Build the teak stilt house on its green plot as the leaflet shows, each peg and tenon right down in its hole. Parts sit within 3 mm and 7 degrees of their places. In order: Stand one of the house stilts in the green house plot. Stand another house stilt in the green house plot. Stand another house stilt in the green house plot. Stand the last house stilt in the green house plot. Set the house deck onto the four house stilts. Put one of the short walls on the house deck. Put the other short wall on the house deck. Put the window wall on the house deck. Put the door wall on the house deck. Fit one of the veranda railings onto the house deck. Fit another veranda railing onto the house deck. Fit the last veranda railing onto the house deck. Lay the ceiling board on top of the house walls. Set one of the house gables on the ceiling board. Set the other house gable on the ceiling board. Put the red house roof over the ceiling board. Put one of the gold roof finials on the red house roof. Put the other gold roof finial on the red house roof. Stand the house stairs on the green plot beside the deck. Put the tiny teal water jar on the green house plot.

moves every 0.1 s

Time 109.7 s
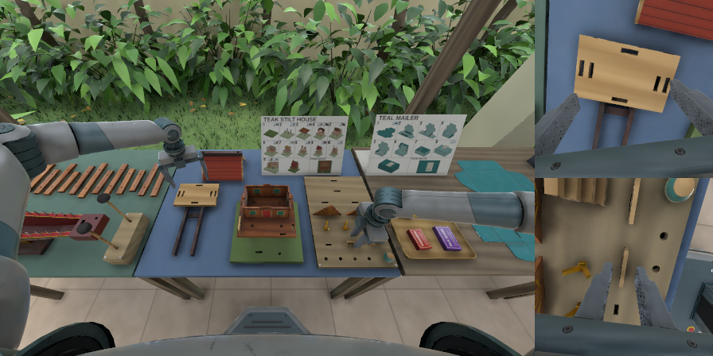C551 R583685320500600500500500400032e649578283 L416667380500600500594500534128e372565315 E500550

R500523499
R500522500501500500500
R500514500
R500507499
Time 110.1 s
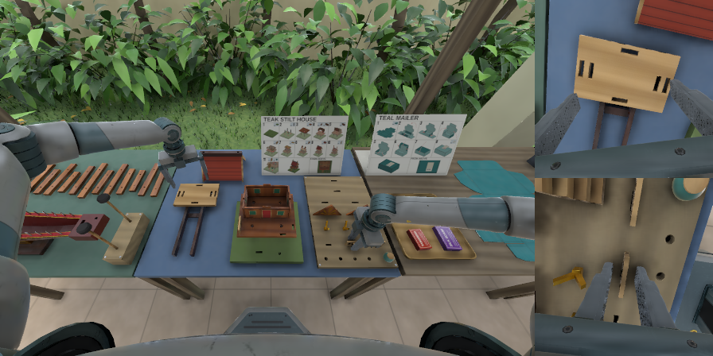C551 R583692320500600500500500400032e647582284 L416667380500600500594500534128e372565315 E500550

hold
R500500499500500500468
R500499499
hold
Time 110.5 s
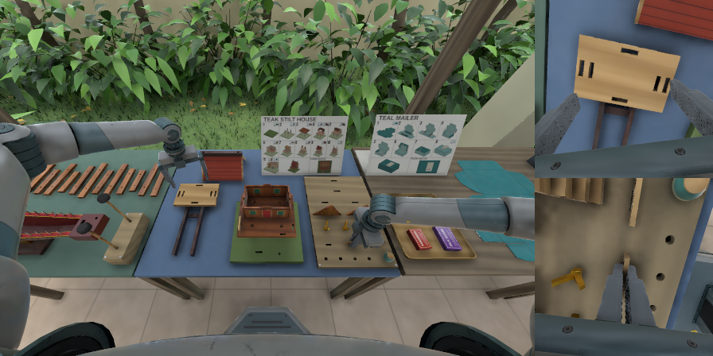C551 R583693320500600500500500400005e647582284 L416667380500600500594500534128e372565315 E500550

hold
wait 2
R500489499
R499479500500499500500
R494470500500495500500
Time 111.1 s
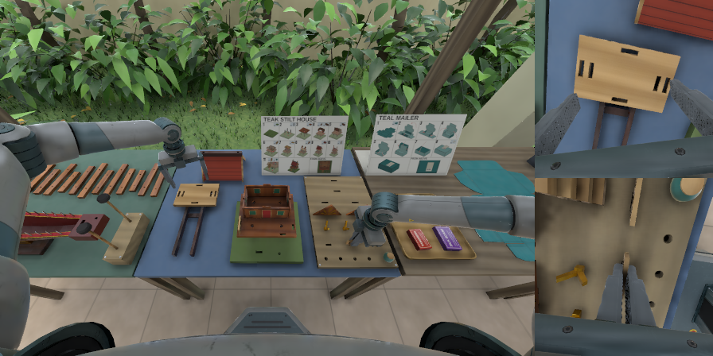C551 R583690320500600500500500400005e648581283 L416667380500600500594500534128e372565315 E500550

R487468501500490500500
R480471501500484499500
R475474503500480499500e489491522
R471479503500477500500e485492526
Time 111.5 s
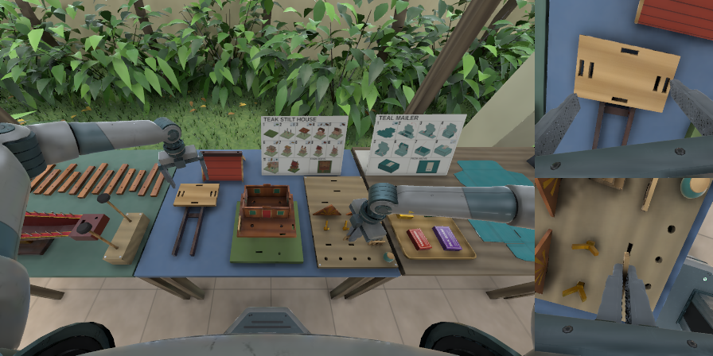C551 R576679321500600501519501402005e647577287 L416667380500600500594500534128e372565316 E500550

R470481504500476500500e483494527
R469484503499475500500
R468484503500475500500
R468485503500475500500
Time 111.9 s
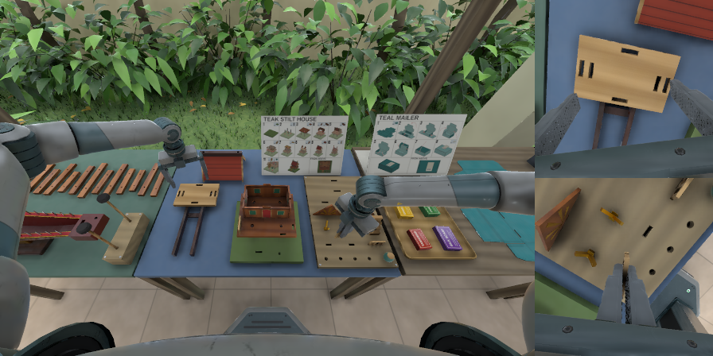C551 R566674323500600500547500412005e642575295 L416667380500600500594500534128e372565315 E500550

R468486504500476500500
R468487504500476500500
R467487504500476500500
R467487504500476500500
